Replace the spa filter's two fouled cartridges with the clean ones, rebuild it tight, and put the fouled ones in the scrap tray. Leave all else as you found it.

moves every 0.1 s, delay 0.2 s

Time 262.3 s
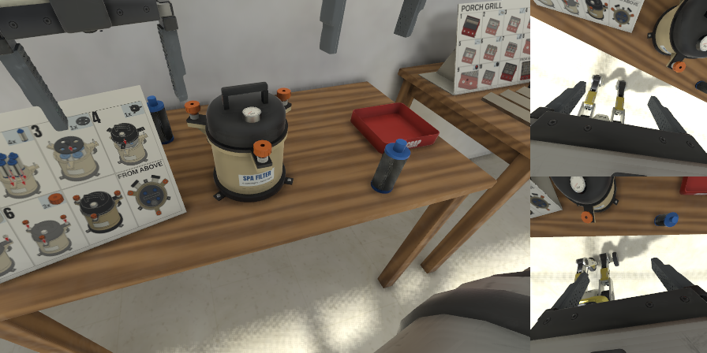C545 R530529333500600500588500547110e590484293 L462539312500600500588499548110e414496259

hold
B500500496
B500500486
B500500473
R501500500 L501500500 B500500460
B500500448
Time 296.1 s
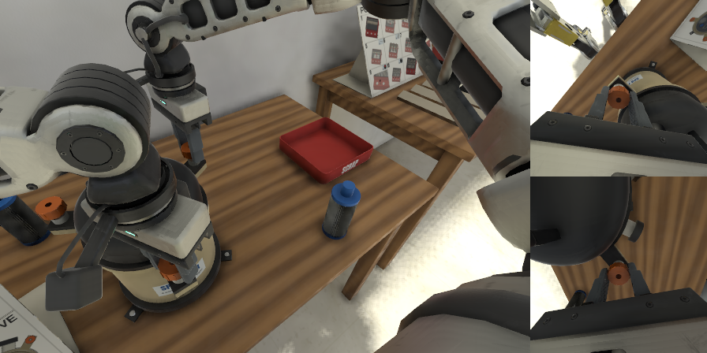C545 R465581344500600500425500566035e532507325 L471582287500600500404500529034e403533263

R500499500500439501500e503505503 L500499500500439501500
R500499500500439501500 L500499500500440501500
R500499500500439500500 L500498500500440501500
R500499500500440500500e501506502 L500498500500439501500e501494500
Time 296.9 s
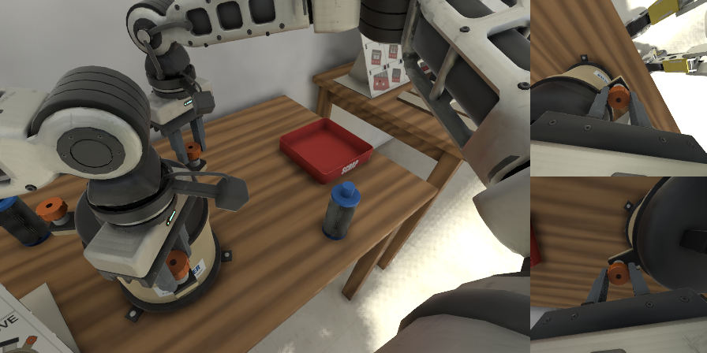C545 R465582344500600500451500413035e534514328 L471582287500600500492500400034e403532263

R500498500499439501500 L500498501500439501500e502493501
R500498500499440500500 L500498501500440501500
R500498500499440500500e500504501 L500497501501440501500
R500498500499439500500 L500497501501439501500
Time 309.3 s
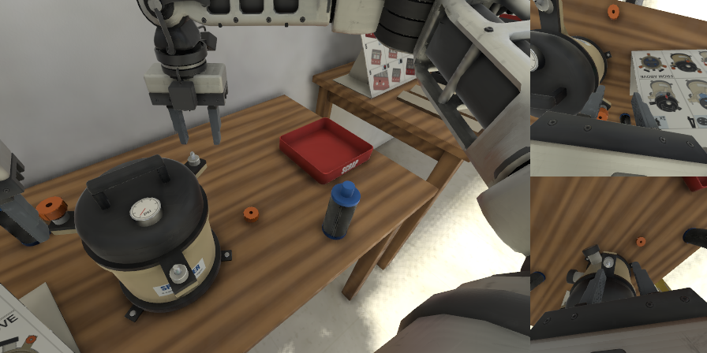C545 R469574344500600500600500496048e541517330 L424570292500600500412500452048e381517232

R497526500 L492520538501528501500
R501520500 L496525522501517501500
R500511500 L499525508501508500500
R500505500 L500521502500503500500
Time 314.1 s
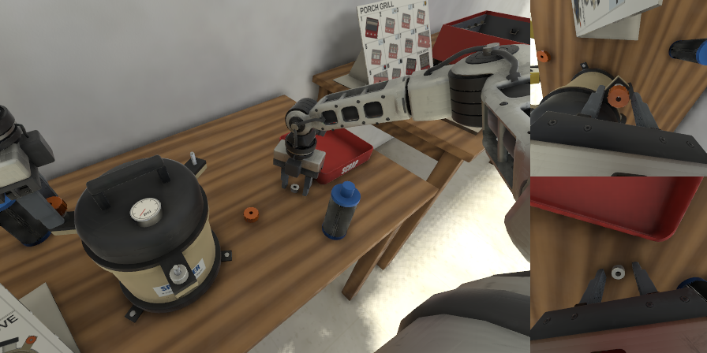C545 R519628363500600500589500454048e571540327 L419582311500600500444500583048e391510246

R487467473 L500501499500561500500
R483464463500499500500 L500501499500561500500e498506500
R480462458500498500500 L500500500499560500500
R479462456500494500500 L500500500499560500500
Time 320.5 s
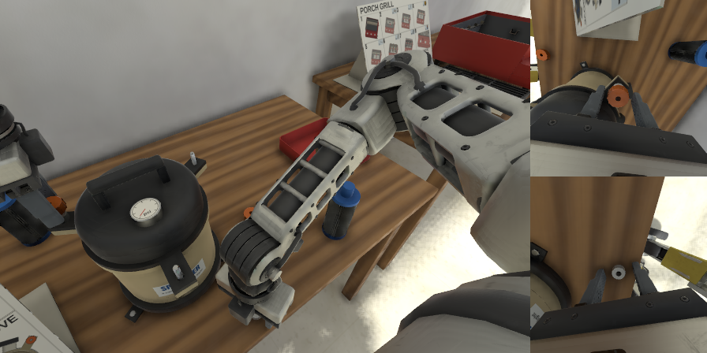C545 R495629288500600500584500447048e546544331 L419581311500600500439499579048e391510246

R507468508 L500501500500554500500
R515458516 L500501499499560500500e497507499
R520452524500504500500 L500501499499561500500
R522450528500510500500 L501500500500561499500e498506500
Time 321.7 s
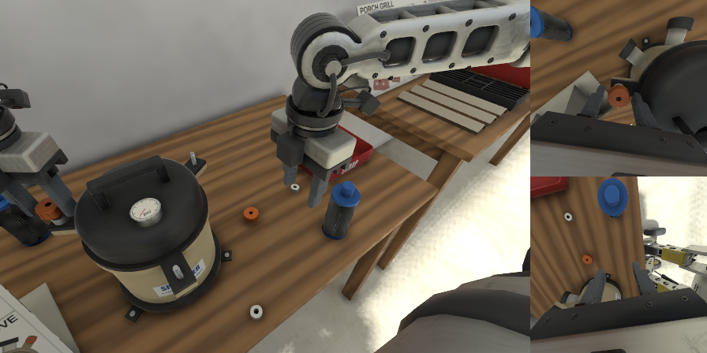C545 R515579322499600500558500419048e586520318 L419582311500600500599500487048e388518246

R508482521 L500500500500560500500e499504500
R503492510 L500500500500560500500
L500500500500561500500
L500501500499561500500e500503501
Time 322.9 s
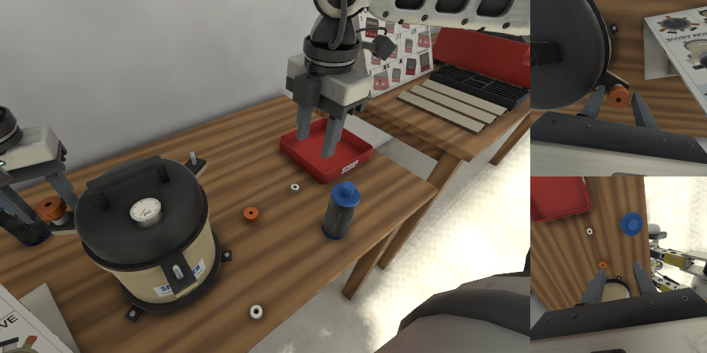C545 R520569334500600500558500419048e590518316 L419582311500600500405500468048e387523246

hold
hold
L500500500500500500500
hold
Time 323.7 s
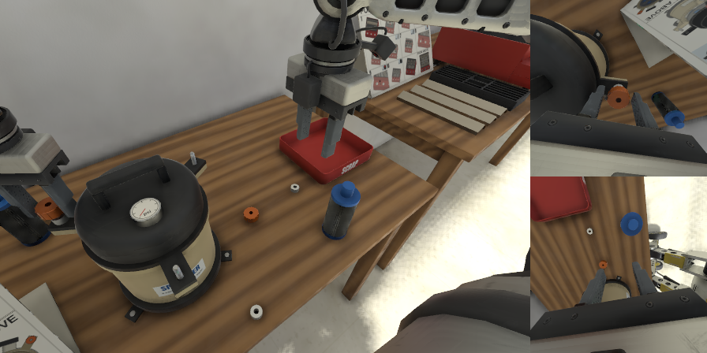C545 R520569334500600500558500419048e590518316 L419582311500600500400500499048e387524246

L500500500500500500490
L500500500500486500490
L501500500500463500490
L501499500500446500500e501494500
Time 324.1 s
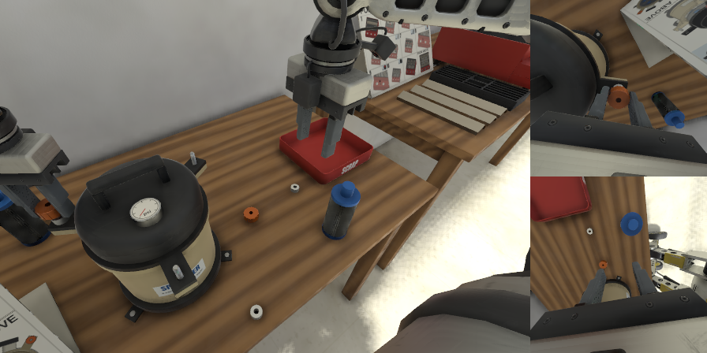C545 R520569334500600500558500419048e590518316 L419582311500600500400500497034e387524246

L501499500500440500500
L501499501500439500500
L501499501500440500500e502496502
L501499501500440500500
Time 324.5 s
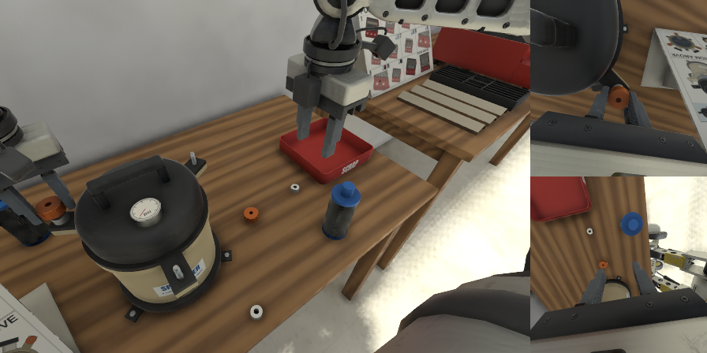C545 R520569334500600500558500419048e590518316 L419582311500600500431500428034e387522246

L501499501500439501500
L500499501500439501500e502494501
Re500496499 L500498501500439501500
L500498501500439501500
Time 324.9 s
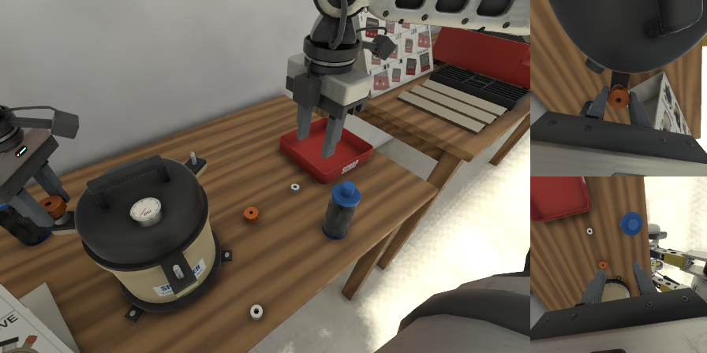C545 R520569334500600500558500419048e590518316 L419582311500600500513500401034e388521246

L500498501500440500500
L500498501501440500500e501495500
L500498501501439501500
L500498501500439501500e502493500
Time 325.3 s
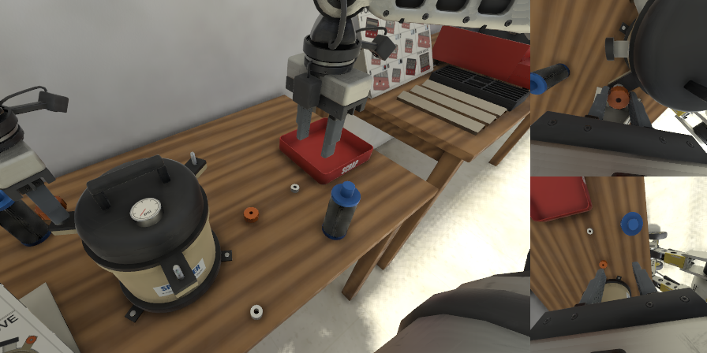C545 R520569334500600500558500419048e590517315 L419582311500600500585500447034e388519246

L500498501500439501500
L499498501500439501500e502491499
L499497501501439501500
L499497501500439501500
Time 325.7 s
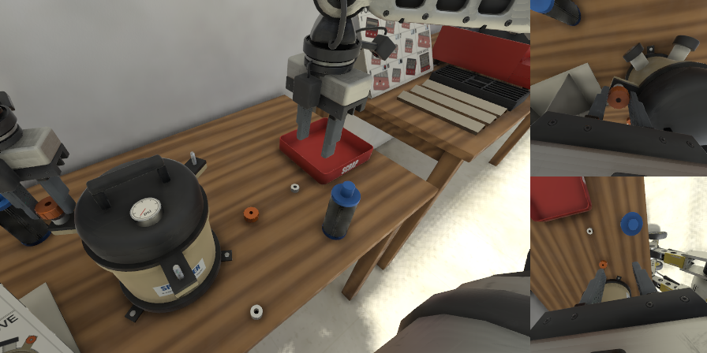C545 R520569334500600500558500419048e590517315 L419582311500600499597500523034e389517246

L499497501500440501500e503492501
L499497501500440501500
L499497500500439501500e504489501
L499497500500439502500
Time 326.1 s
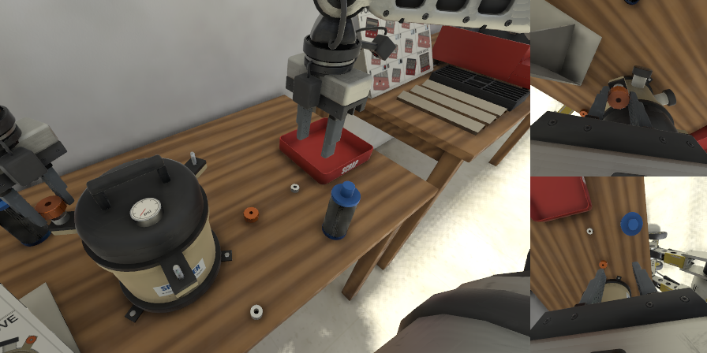C545 R520569334500600500558500419048e590517315 L419582311501600500533500594034e389514246

L500497500499439501500
L500497500499453501500
L500497500500476501500
hold
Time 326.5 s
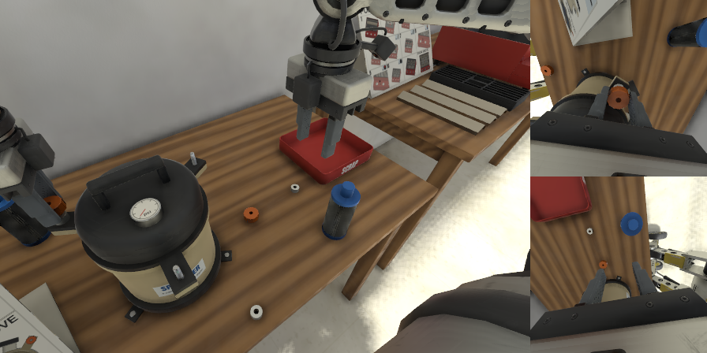C545 R520569334500600500558500419048e590517315 L419582311500600500449500586034e390511246

hold
hold
L500497500500500500514
hold
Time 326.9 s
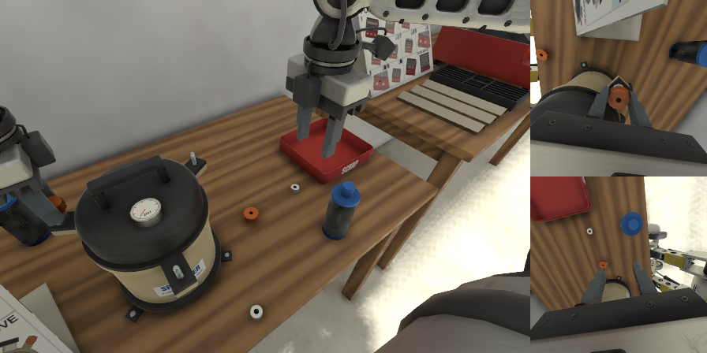C545 R520569334500600500558500419048e590517315 L419582311500600500439500579034e391511246

hold
hold
L499501500499514500500e501500501
L500501500499537500500
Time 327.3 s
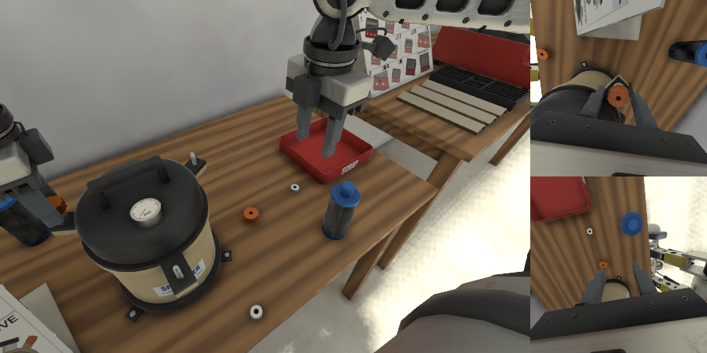C545 R520569334500600500558500419048e590517315 L419581311500600501439500579048e391510246

L500500500500554500500
L500501499500560500500e497506499
L500501499500561500500
L501500500500561500500
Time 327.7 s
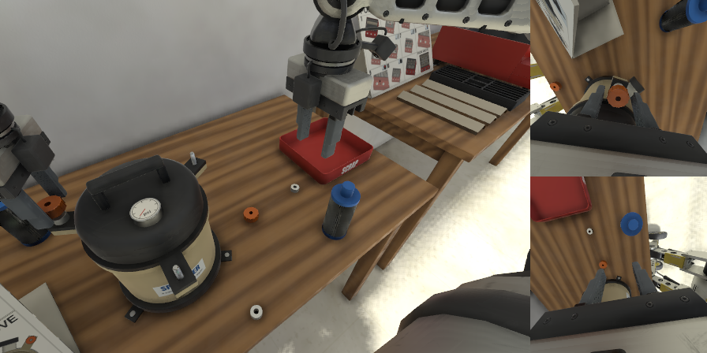C545 R520569334500600500558500419048e590517315 L419581311500600500492500600048e390512246

L500501500499560500500e499506501
L500501500499560500500
L500500500500561500500
L500500500500561499500e498505499
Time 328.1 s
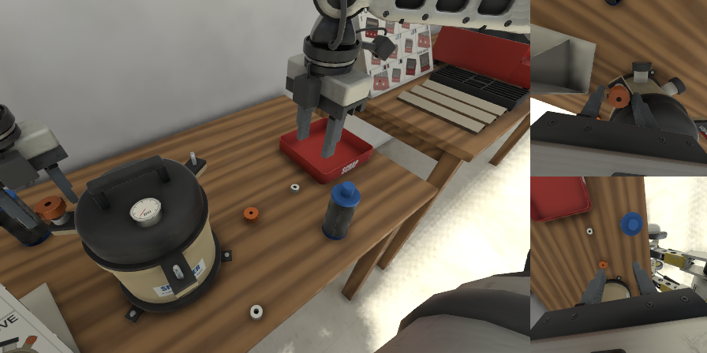C545 R520569334500600500558500419048e590517315 L419581311500600500572500569048e389515246

L500500500500560500500
L500500500500560500500
L500501500499561500500e499504500
L500500500499561500500
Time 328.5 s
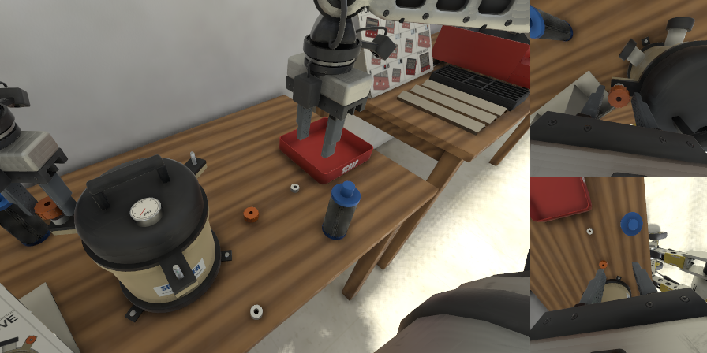C545 R520569334500600500558500419048e590517315 L419581311500600500599500487048e388517246

L501500500500560500500
L500501500500560500500e499505500
L500501500500561500500
L500500501500561500500
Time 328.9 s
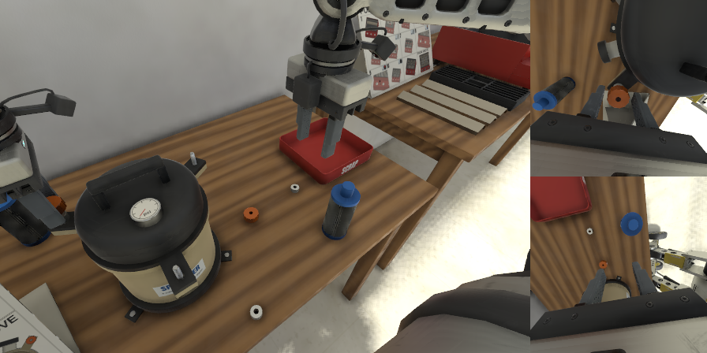C545 R520569334500600500558500419048e590517315 L419582311500600500552500415048e388520246

L500500500500560500500e499502499
L500500500500560500500
L500500500500561500500
L500501500499561500500e500504501
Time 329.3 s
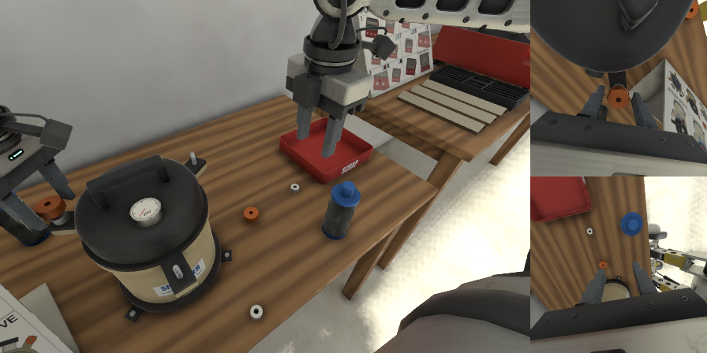C545 R520569334500600500558500419048e590517315 L419582311500600500466500406048e388521246

L500500500499561500500
L501500500500561499500
L500501500500547499500e499502499
L499500500500523500500
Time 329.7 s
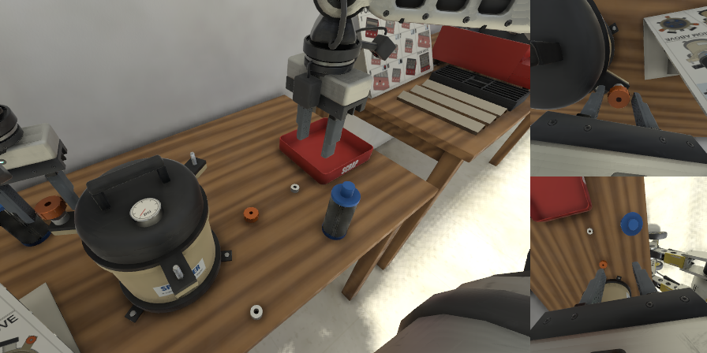C545 R520569334500600500558500419048e590517315 L419582311500600500405500468048e387523246

hold
hold
L500500500500500500460
L500500500500500500460
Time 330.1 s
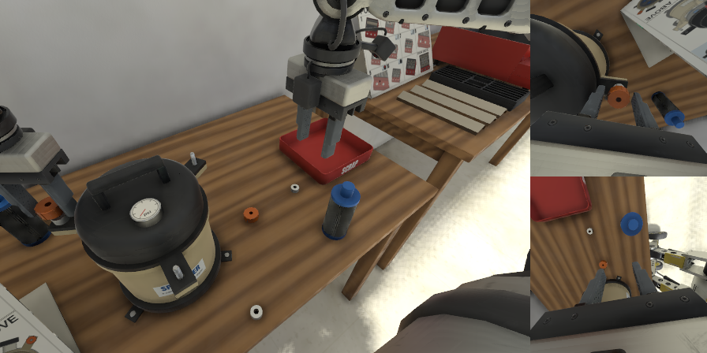C545 R520569334500600500558500419048e590517315 L419582311500600500400500499048e387524246

L500500500500500500460
L500500500500500500490
L500500500500496500490
L501500500500475500490
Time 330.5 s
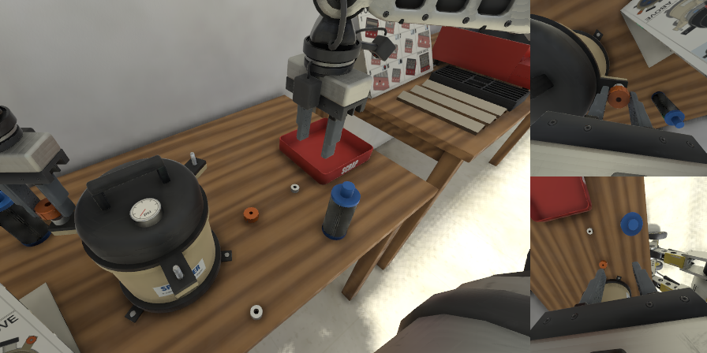C545 R520569334500600500558500419048e590517315 L419582311500600500400500499035e387524246

L501500500500453500500
L501500500500442500500e501495500
L501500500500439500500
L501500500500439500500
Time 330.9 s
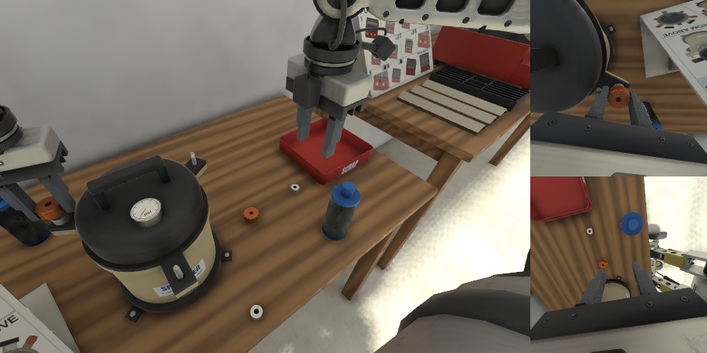C545 R520569334500600500558500419048e590517315 L419582311500600500411500455035e387524246

L501499500500440501500e501495500
L501499500500440501500
L501499500500439501500e502493501
L501499500500439501500
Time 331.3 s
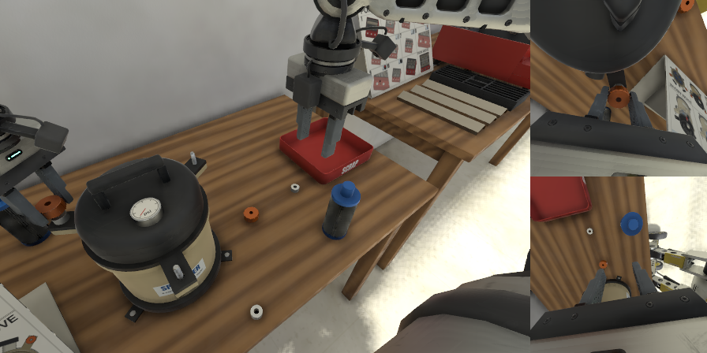C545 R520569334500600500558500419048e590517315 L419582311500600500479500402035e388522246

L501499501500439501500
L501499501500439500500e502494501
L501499501500440500500
L501498501500440501500
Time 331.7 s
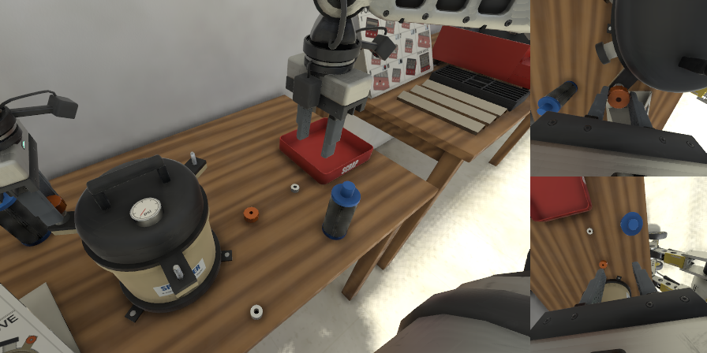C545 R520569334500600500558500419048e590517315 L419582311500600500563500423035e388520246

L501498501500439501500e502495501
L500498501500439500500
L500498501500439501500e502493500
L500498501500439501500
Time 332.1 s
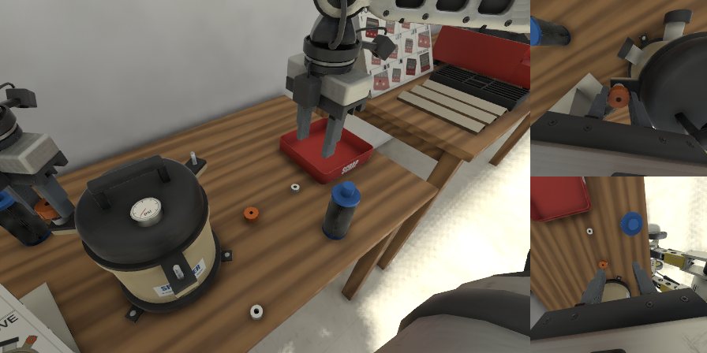C545 R520569334500600500558500419048e590517315 L419582311500600500600500501035e389518246

L500498501500439501500e503491500
L500498501500440501500
L500498501500440501500e503492501
L500497501500439501500
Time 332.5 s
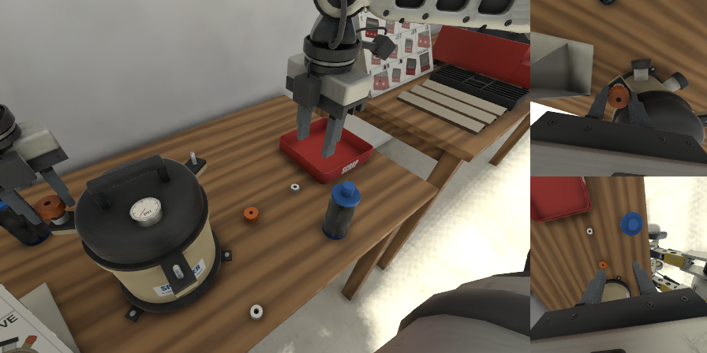C545 R520569334500600500558500419048e590517315 L419581311501600500562500578035e389515246

L500497500500439501500e504490501
L500497500500439501500
L500497500500443501500
L500497500499464501500e504492501
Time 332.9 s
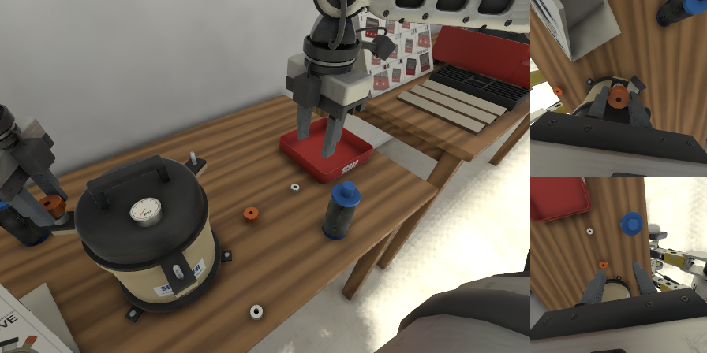C545 R520569334500600500558500419048e590517315 L419581311501600500478500598035e390512246

hold
hold
L500497500500500500500
hold
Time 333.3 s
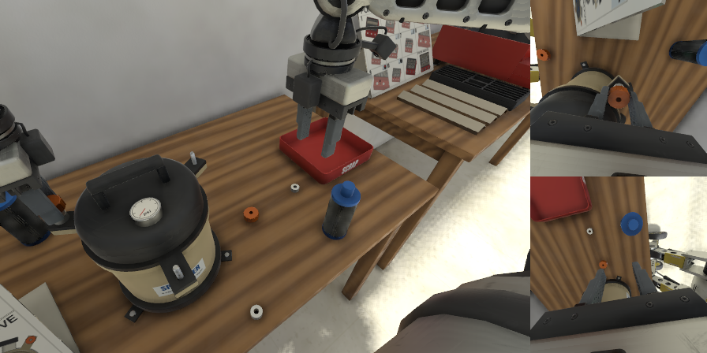C545 R520569334500600500558500419048e590517315 L419581311500600500439500580035e391510246

hold
L500497500500500500513
hold
hold
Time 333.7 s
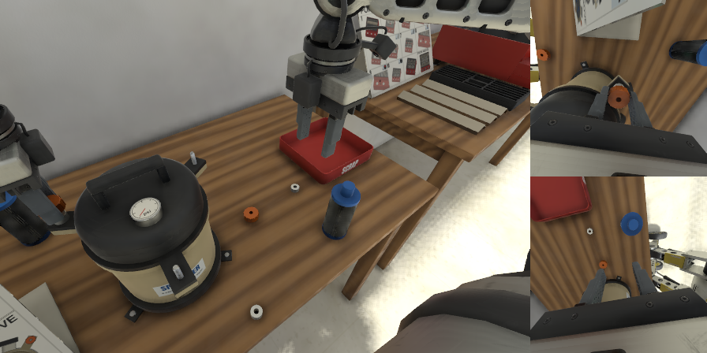C545 R520569334500600500558500419048e590517315 L419581311500600500439500580035e391510246

hold
L500502499499504500500
L500502499499524500500
L500501500500547500500
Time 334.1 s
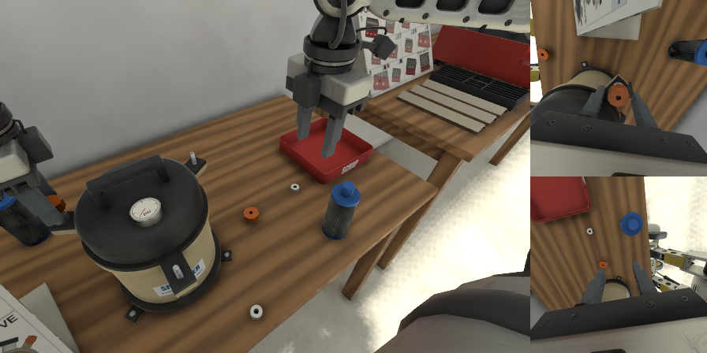C545 R520569334500600500558500419048e590517315 L419580311500600500440500580048e391509246

L499500500500558500500e497506499
L500500500500560500500
L501500500500561500500
L500501500499561500500e498506500
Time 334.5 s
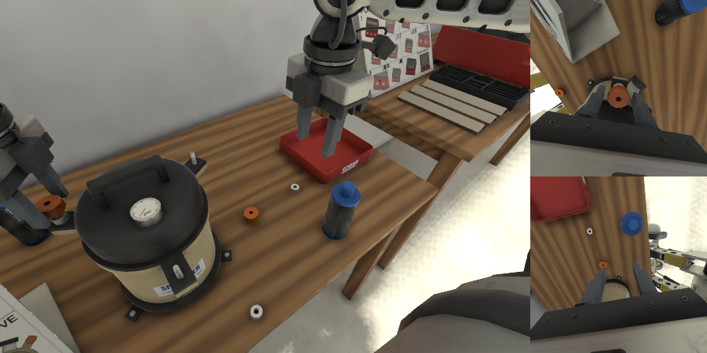C545 R520569334500600500558500419048e590517315 L419581311500600500503500600048e390512246

L500501500500561500500
L500500500500560500500
L500501499499560500500e499505500
L500500500500561500500
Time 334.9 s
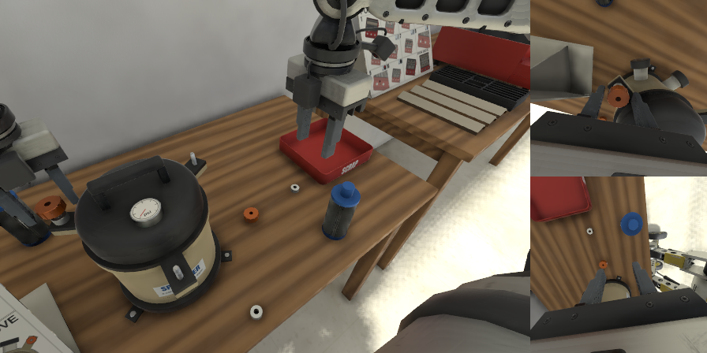C545 R520569334500600500558500419048e590517315 L419581311500600500580500560048e389515246

L500500500500561500500
L500501500500560500500e498505499
L500501500499560500500
L500500500499561500500
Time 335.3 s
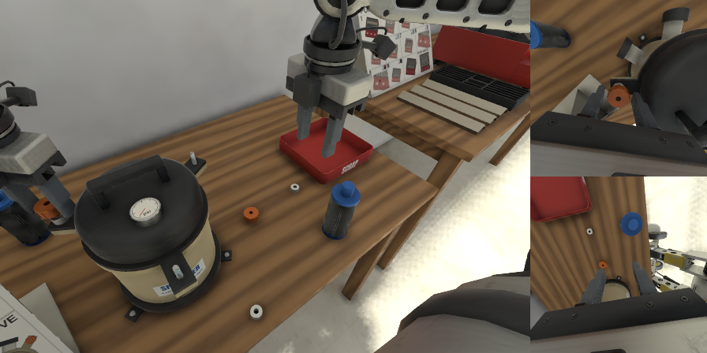C545 R520569334500600500558500419048e590517315 L419581311500600500597500476048e388518246

L500500500500561499500e499504500
L500500500500561499500
L501500500500561500500
L500501500500560500500e500503501
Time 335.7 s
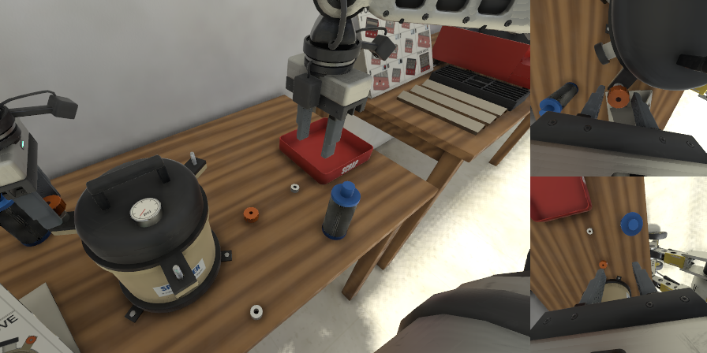C545 R520569334500600500558500419048e590517315 L419581311500600500542500409048e388520246

L500501500500560500500
L500500500500560500500
L500500500500561500500e500503501
L500500500500561500500
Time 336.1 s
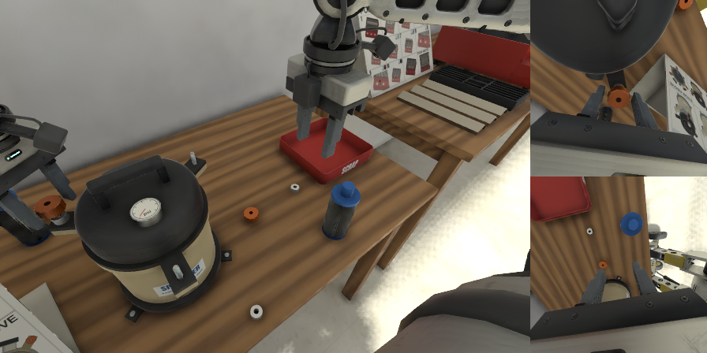C545 R520569334500600500558500419048e590517315 L419581311500600500456500410048e388522246

L500500500500561500500
L500501500500556500500e500503501
L500500500500536500500
hold
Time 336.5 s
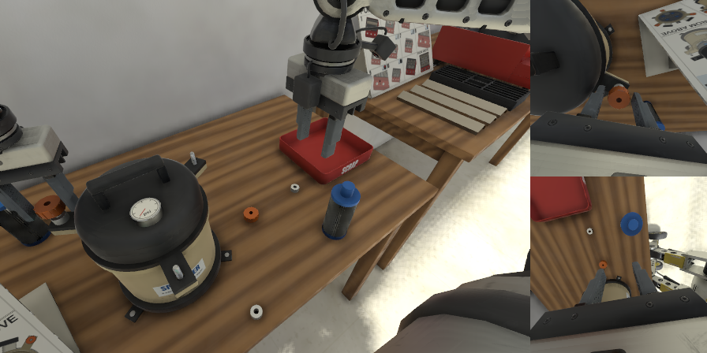C545 R520569334500600500558500419048e590517315 L419581311500600500405500468048e387524246

L500500500
hold
L500500500500500500460
L500500500500500500460
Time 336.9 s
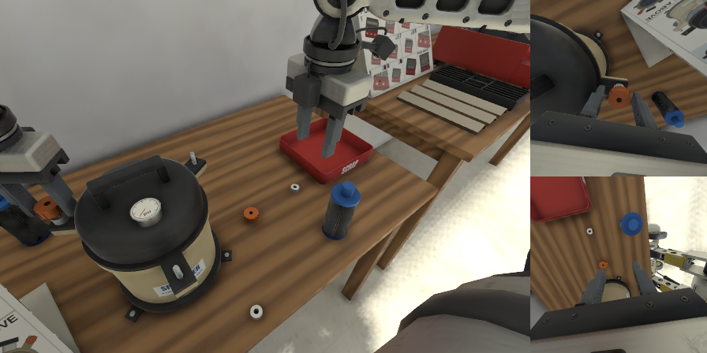C545 R520569334500600500558500419048e590517315 L419582311500600500400500499048e387524246

L500500500500500500460
L501500500500500500490
L501500500500496500490
L501500500500475499490
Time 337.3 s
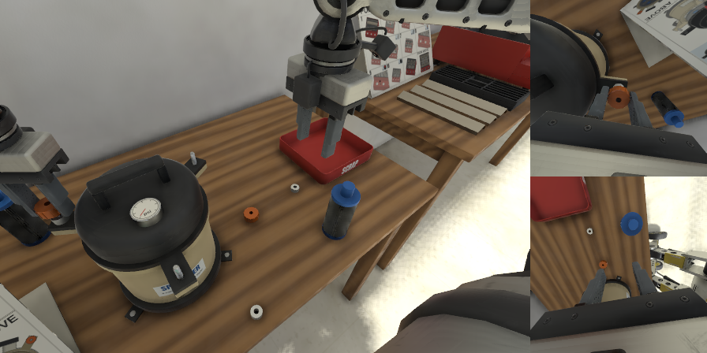C545 R520569334500600500558500419048e590517315 L419582311499600500400499499035e387524246

L500500500500453499500e501496501
L501500500500443500500
L501500500500441500500
L501499500500440500500e501496500
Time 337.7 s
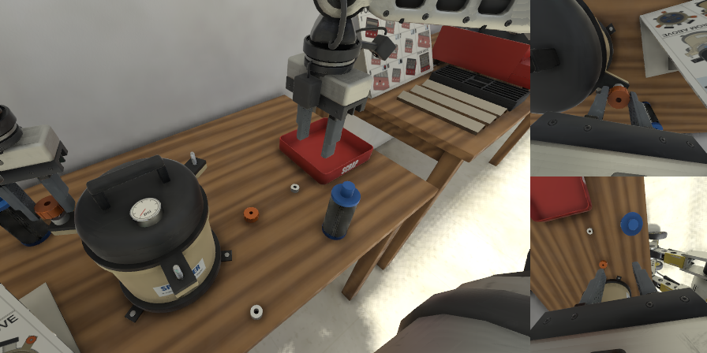C545 R520569334500600500558500419048e590517315 L419582311500600500411500455035e387523246

L501499501500440500500
L501499501500441500500
L501499501500441500500e501495500
L500499501500440501500
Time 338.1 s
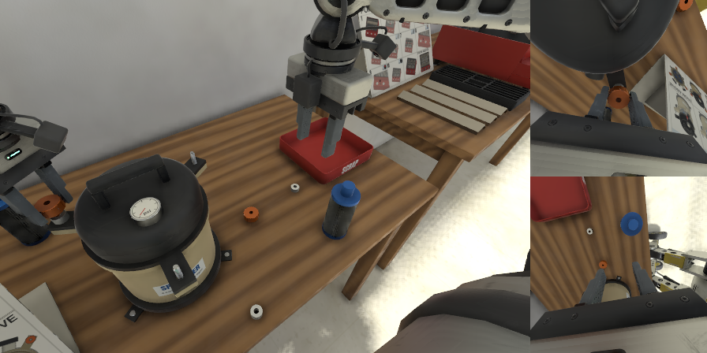C545 R520569334500600500558500419048e590517315 L419581311500600500477500403035e388521246

L500499501500440501500
L500499501500440501500e502494501
L500499501500440501500
L500498501500440501500
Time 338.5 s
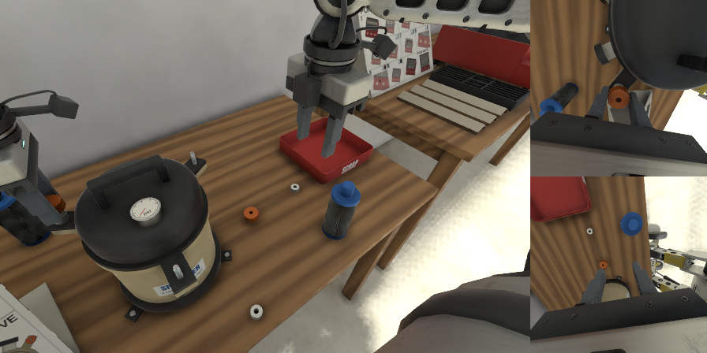C545 R520569334500600500558500419048e590517315 L419581311500600500551499414035e388520246

L500498501500440501500e502492500
L500498501500440501500
L499498501500440501500
L499498501500441501500e502493500
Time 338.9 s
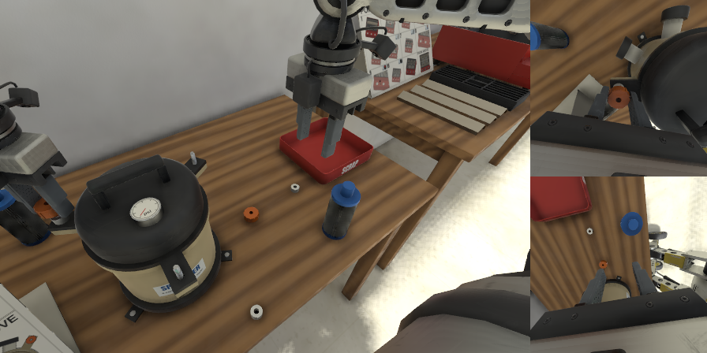C545 R520569334500600500558500419048e590517315 L419581311501600500600499496035e389518246

L499498501500441501500
L499498501500440501500
L499499500500440501500e503492501
L499499500500440501500
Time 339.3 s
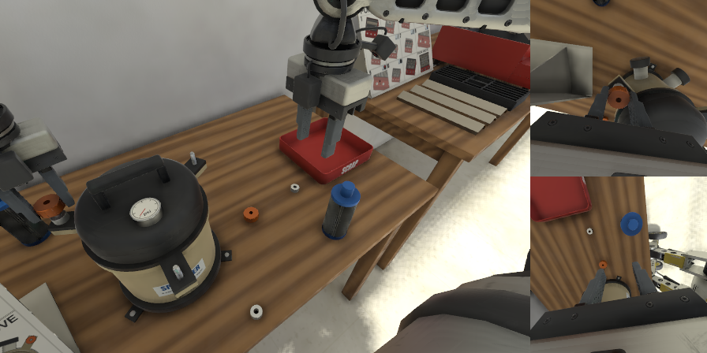C545 R520569334500600500558500419048e590517315 L419581311501600500567500574035e389515246

L500499500500440501500
L500500500500440500500e503492500
L500500500500445500500
L500499500501465500500
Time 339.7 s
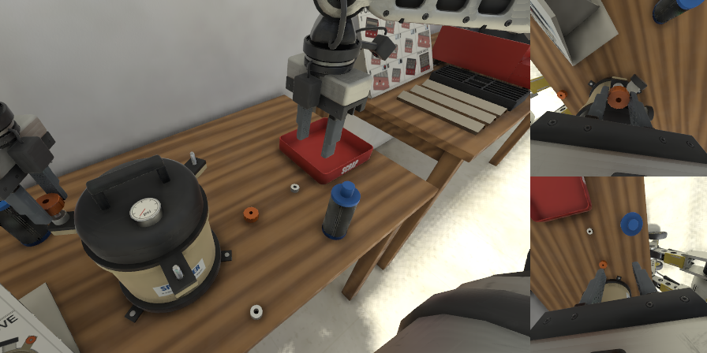C545 R520569334500600500558500419048e590517315 L419581311500600500485500599035e390513246

L500500500500487500500
L499500500500498500500
L500500500
L500498499
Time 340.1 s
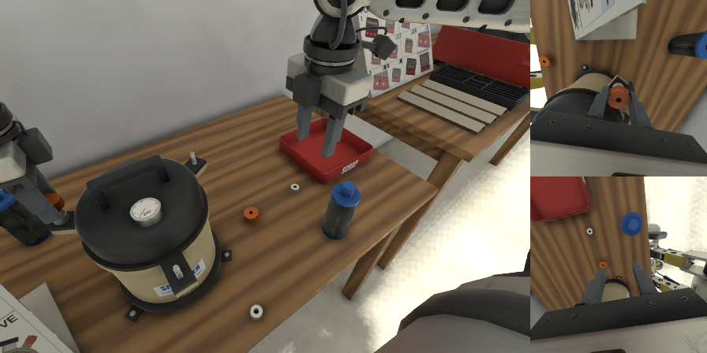C545 R520569334500600500558500419048e590517315 L419581311500600500446500584035e391510246

L500490498500502500500
L501482495500504500500
L503483485500507500500
L507492474500511500500e492491482
